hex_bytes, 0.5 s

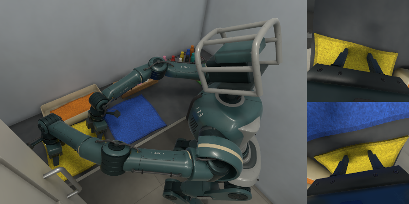R -278 764 476, -25 95 -16, 54 -1 -84, 58. L -437 763 370, -25 95 -17, -54 0 84, 57. Base. Camera 781, -1 75 67, 100 2 0

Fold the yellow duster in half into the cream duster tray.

8027FB80780080D8008907F77FF8177F98077FB872800800800
